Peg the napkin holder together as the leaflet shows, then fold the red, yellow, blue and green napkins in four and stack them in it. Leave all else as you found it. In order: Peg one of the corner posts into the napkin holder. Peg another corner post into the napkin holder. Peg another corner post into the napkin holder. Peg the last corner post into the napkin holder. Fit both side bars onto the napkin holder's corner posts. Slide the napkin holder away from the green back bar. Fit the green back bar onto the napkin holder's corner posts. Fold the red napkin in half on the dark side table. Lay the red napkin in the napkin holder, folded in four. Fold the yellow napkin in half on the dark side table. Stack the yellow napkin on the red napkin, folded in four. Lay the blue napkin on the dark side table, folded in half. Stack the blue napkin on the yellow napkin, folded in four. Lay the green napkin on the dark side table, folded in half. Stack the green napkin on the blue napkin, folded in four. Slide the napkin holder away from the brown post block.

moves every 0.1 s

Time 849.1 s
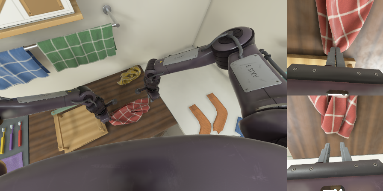C561 R511677338500600500454500589019e564558315 L445686308507600503546499411002e390574271 E492560

R486518488
R487518488500500501493
R491518491e492520497
R496516495500500500496e497522495
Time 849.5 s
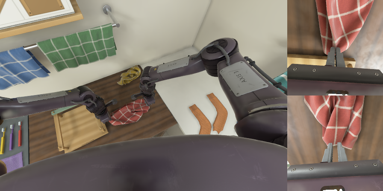C561 R506684334500600500454500589012e560565315 L445686308507600503546499411002e390574272 E492560

R500514498e496518496
R501514499501500500497
R501514499
R501513499
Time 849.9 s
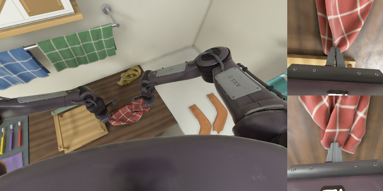C561 R506691334500600500454500589000e558571313 L445686308507600503546499411002e390574271 E492560

R501511499
R500507499
R501503499
hold
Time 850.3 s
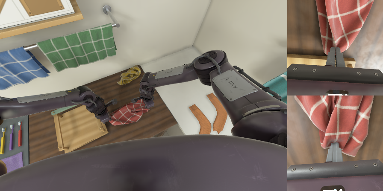C561 R506695334500600500454500589000e557574313 L445686308507600503546499411002e390574272 E492560

hold
hold
R501500499
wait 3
R501500497
R503500493
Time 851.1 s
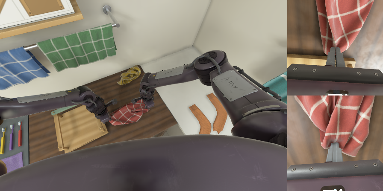C561 R506695333500600501454500589000e557574312 L445686308507600503546499411002e390574272 E492560

R505500489
R506500488
R506500489
R505501489
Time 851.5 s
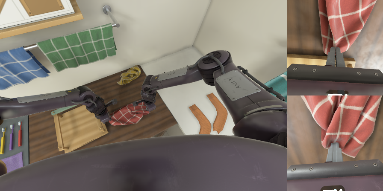C561 R508695329500600501454500589000e560574312 L445686309507600503546499411002e390574272 E492560

R505502488
R505502488
R506502488
R506501487
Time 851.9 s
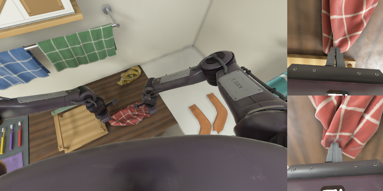C561 R510695324500600501454499589000e563574312 L445686309507600503546499411002e390574272 E492560

R506501487
R506502488
R506502488
R506501487
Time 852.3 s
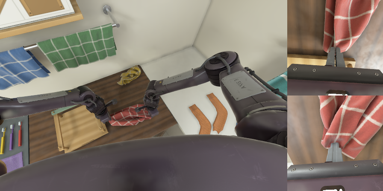C561 R512695319500600501454499589000e566574312 L445686309507600503546499411002e390574272 E492560

R506501487
R506501488
R506501488
R506501487
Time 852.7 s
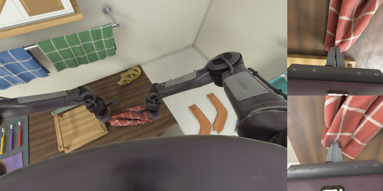C561 R514695314500600501454499589000e568574311 L445686309507600503546499411002e390574272 E492560

R506501488
R506501488
R505502488
R505501487
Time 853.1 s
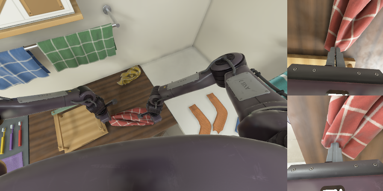C561 R516695310500600501454499589000e571575311 L445686309507600503546499411002e390574272 E492560

R505501489
hold
R502501497
hold
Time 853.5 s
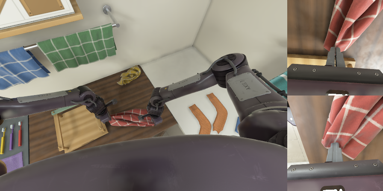C561 R516695308500600501454499589000e572575310 L445686309507600503546499411002e390574272 E492560

hold
R502498499500500500508
R502494499500500500516
R501490500
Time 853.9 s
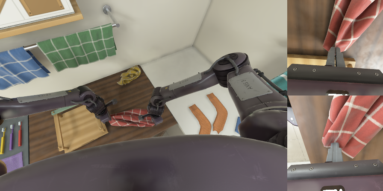C561 R517694307500600501454499589000e573574310 L445686309507600503546499411002e390574272 E492560

R500486502500500500524
R500483508
R501481514499500500528
R503481519
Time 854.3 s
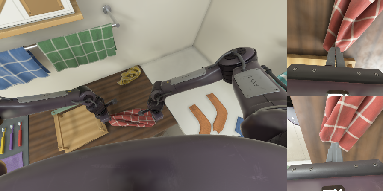C561 R517687311500600500454500589000e575570311 L445686309507600503546499411002e390574272 E492560

R503482522500500500533
R503483524e499484504
R503483524500500500512e497485504
R502482524e500489502
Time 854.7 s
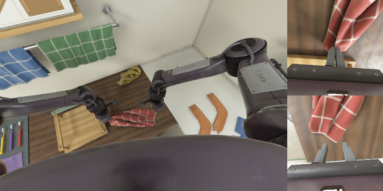C561 R518679323500600500454500589038e576563312 L445686309507600503546499411002e390574272 E492560

R503482522e499490502
R503486517e497493502
R501491510
R500495505500500500500
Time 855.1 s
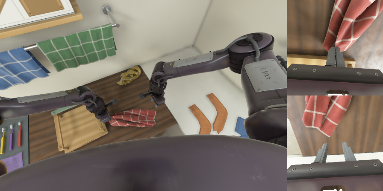C561 R519674330500600500454500589038e576560313 L445686309507600503546499411002e390574272 E492560

hold
hold
R501500498
hold
hold
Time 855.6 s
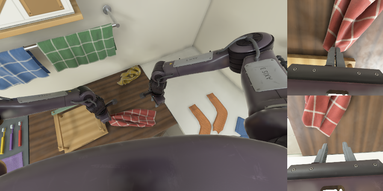C561 R519674330500600500454500589038e576560313 L445686308507600503546499411002e390574272 E492560

R501502497500503500500
R501505496500507500500
R501508494500511500500
R501509492500513500496
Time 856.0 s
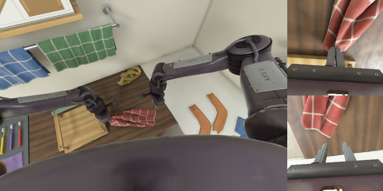C561 R519676329500600499463501593038e576562312 L445686309507600503546499411002e390574272 E492560

R501510491500514500500
R500510492500515500494
R501511491500515500500
R501511491500515500500
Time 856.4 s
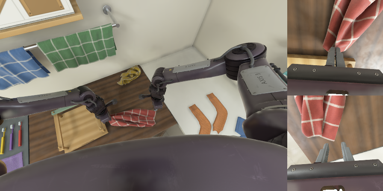C561 R519681325500600499484501599032e577567311 L445686309507600503546499411002e390574272 E492560

R501510492500515500500
R501510492501515500496
R501510492501514500500
R501511492500513500500e498508498
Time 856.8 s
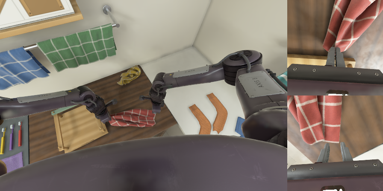C561 R519685322500600500507500600028e578572310 L445686309507600503546499411002e390574272 E492560

R501512494500509500500
R500513496500504500500
R500514498
R500513499
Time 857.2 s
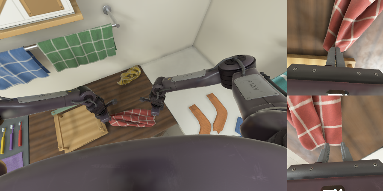C561 R519691320500600499516501599028e576575309 L445686309507600503546499411002e390574272 E492560

R501510499
R501506499
hold
R500500499
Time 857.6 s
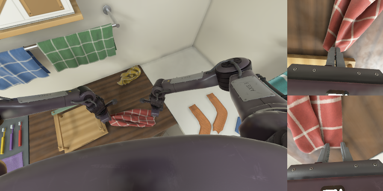C561 R519695320500600499516501599028e575577309 L445686309507600503546499411002e390574272 E492560

R500500499
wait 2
R501500499
R501501499
R501501499
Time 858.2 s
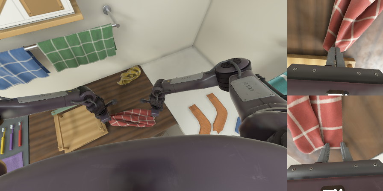C561 R519695320500600499516501599028e575578308 L445686309507600503546499411002e390574272 E492560

hold
R500501499
R500501499500500500495
hold
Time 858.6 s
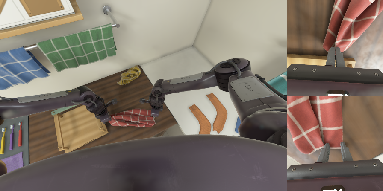C561 R519696321500600499516501599028e575578309 L445686309507600503546499411002e390574272 E492560

R501501499500500501494
hold
R501501499
hold
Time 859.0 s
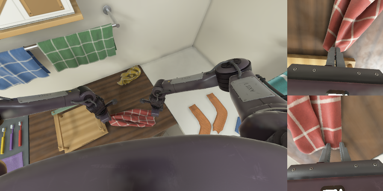C561 R519696321499600499516501599022e575578308 L445686309507600503546499411002e390574272 E492560

R501502499500500500497
hold
R501502499500500500495
hold
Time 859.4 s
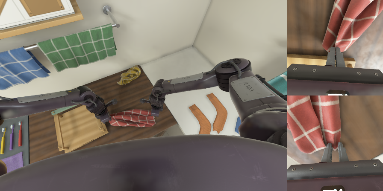C561 R519696321499600499516501599015e575578309 L445686309507600503546499411002e390574272 E492560

R501502499500500500496
hold
R501501499500500500496
hold
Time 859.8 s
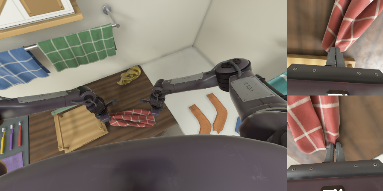C561 R519696321500600499516501599005e575578309 L445686309507600503546499411002e390574272 E492560

R501502499500500500497
hold
hold
R501501499
hold
R501502499500500500504
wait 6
R501500499
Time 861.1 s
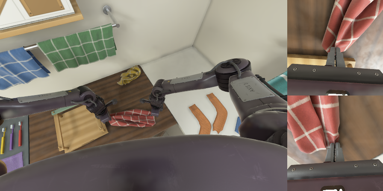C561 R519696321500600499516501599002e575578309 L445686309507600503546499411002e390574272 E492560

R501497499
R501493499
R501490499
R501490499
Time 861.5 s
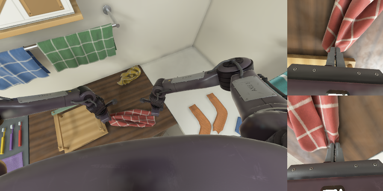C561 R519693320500600499516501599002e576577308 L445686309507600503546499411002e390574272 E492560

R501490499
R500492499
R500495499
R500497499
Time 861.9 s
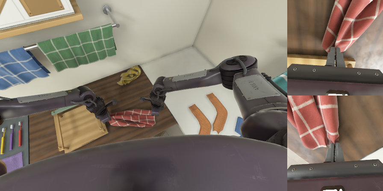C561 R519690320500600499516501599002e577575309 L445686309507600503546499411002e390574272 E492560

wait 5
R500500499
hold
hold
hold
R500495502500499500500 L500495499
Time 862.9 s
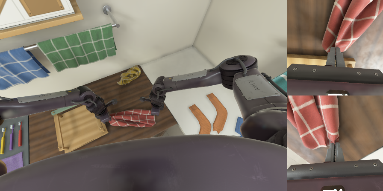C561 R519690320500600499516501599002e577575309 L445686309507600503546499411002e390574272 E492560

R499490505501497500500 L500491500
R497484508501495500500 L500486501500500501500
R496481510501493500500 L499483500500500502500
R497479511501493499500 L499482500501500502500
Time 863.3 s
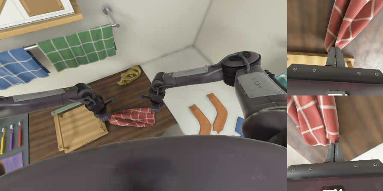C561 R518685323500600500510500600002e577571310 L445682309506600503546500411002e389572271 E492560

R497479511501493499500 L499482500501500502500
R496479511501493500500 L499481500500500502500
R496479511501493500500e496485505 L500481501500500502500
R496479511501493500500 L500481501500499502500
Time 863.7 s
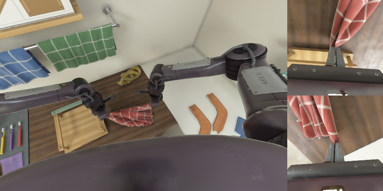C561 R516675329500600502498498600002e577565312 L444672310503600504546502411002e387568271 E492560

R496479511502492500500 L499482500500499502500
R496479511502492500500 L499482501500500502500e500489504
R496479511501493500500 L499482501
R496480512501493500500 L499483502500500502500
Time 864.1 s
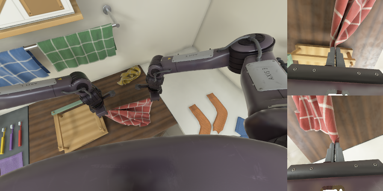C561 R514666335500600504486496599002e576560313 L444665310501600504546503411002e387564272 E492560

R495482513501493500500 L497484504
R494484515502493500500 L496485507501500502500
R493485517503493501500 L495487509502500502500
R492488519503493501500 L495489510503500502500
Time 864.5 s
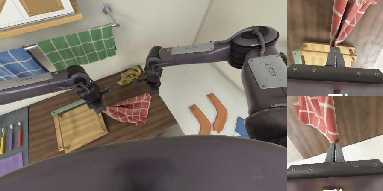C561 R512659340499600506477494597002e574555314 L442659313498600505546505411002e387561272 E492560

R491490520503493501500 L494491511503500502500
R491490520503493501500 L493492513503500501500
R491491520503494501500 L493492514503500501500
R490491520503494502500e489494502 L493492514503500502500
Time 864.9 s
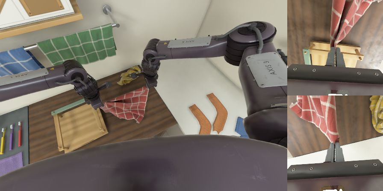C561 R507655351496599511466489593002e570553315 L439655319496599510546510412002e386559272 E492560

R491491520503494502500e488495503 L493492514503500502500
R492491520504493501500e487495503 L493492514503500501500
R492492519504493501500 L493492513503500501500
R493493515503495501500 L495494510
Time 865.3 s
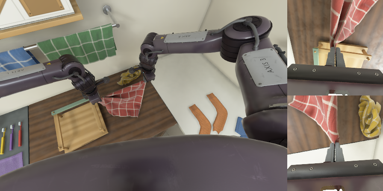C561 R503651360493599515457484589002e566551315 L436652326494599514546515412002e386558272 E492560

R496496508 L497497506501500501500
R499497504501499500500 L499498502501500501500
hold
hold
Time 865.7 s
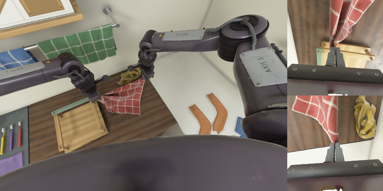C561 R501650363493598516455482588002e564550315 L435651328493599515545516412002e386558273 E492560

hold
L501499499
hold
hold
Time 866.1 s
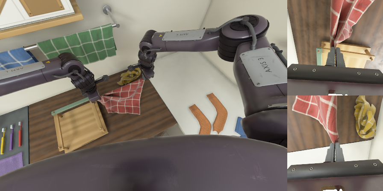C561 R501650363493598516455482587002e564550316 L435651328493599515545517412002e386558273 E492560

hold
hold
R501499498
L502499498
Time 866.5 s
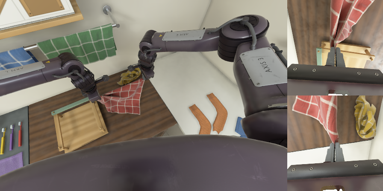C561 R501650363493598516455482587002e564550316 L435651328493599515545517412002e386558273 E492560

hold
L501499499
hold
hold
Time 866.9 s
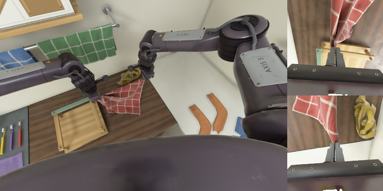C561 R501650363493598516455482588002e564550316 L435651328493599515545517412002e386558273 E492560

hold
hold
hold
hold
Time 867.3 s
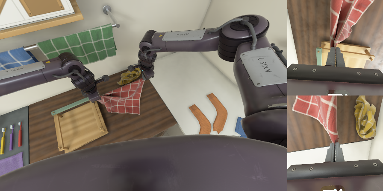C561 R501650363493598516455482588002e564550316 L435651328493599515545517412002e386558273 E492560

hold
hold
hold
hold
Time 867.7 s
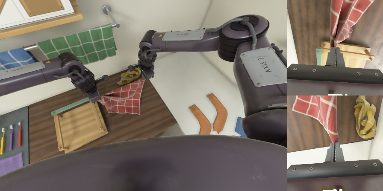C561 R501650363493598516455482587002e564550316 L435651328493599515545517412002e386558273 E492560

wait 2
R501502501500500501500 L500503499
R501506503501501501500 L500507500
R501510505503501501500 L500511501
R501512506504502502500 L500514501499500500500
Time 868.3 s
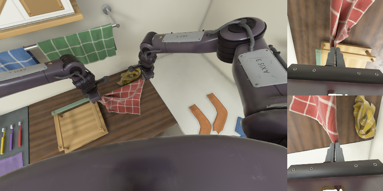C561 R501652364492598517456481588002e564552316 L435653328493599515545516412002e387559273 E492560

R501514506504502502500 L500515501
R501514507504502502500 L500515501500500499500
R501513507504502502500 L500515501500500499500e505504505
R501512507504502502500 L499515501
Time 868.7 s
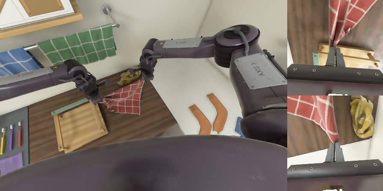C561 R501659368489597524460474588002e564556315 L434661329494599513545515412002e388561274 E492560

R501513507504502502500 L500514501
R501514506504502502500 L500515500499500500500
R501513507504502501500 L500515500
R501513506504502501500 L500514501
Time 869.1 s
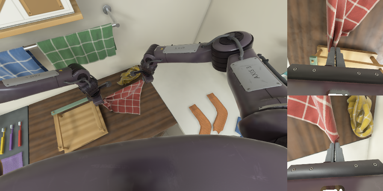C561 R501665371488595529463469587002e564561315 L434667330494599512545514412002e390564276 E492560

R501513507504502502500 L500514500
R501514506504502502500 L500513500
R501513506504502502500 L500511499
R501514505503502501500 L500511499
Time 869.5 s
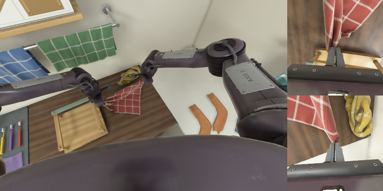C561 R501672374487593535466463587002e563566314 L434674330494599512545514412002e392567276 E492560

R501513506503502501500 L500511499
R500514505504502501500e490510498 L500511499
R501514506504502501500 L501511499
R501513506504502502500 L500511499
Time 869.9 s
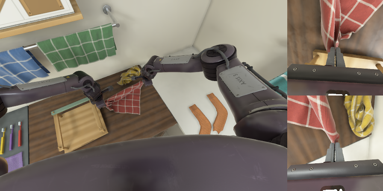C561 R501679377487591539470458586002e560570313 L434680330494599512545514412002e393570277 E492560

R501513506504502502500 L500511499
R502513505504502501500 L500510499
R501510503503502501500 L501508498
R501506502 L501505499
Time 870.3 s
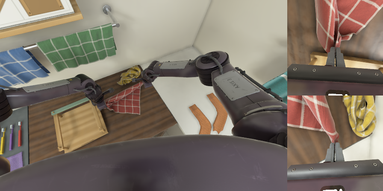C561 R501684380486589544473454584002e558575312 L434684330494599512545514412002e395572277 E492560

R501502501501501500500
hold
hold
hold
hold
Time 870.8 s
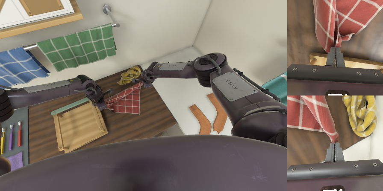C561 R501685380486588545474453584002e557576312 L434685330494599513545514412002e395573277 E492560

R501502504
R500504509500500500528
R500504510
R502503508
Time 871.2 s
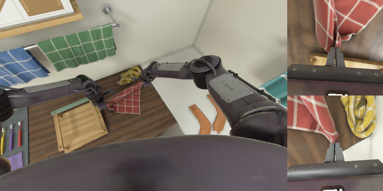C561 R501687383486588545474453584002e553578311 L434685330494599513545514412002e395573277 E492560

hold
R502499500
L501499499
hold
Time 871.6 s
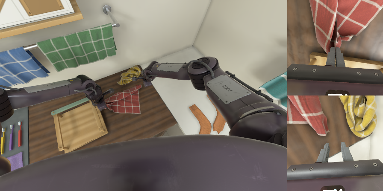C561 R501687385486588545474453584030e552579310 L433685330494599512545514412002e395573277 E492560

hold
R502496498
R504492498500500500504
R506487499
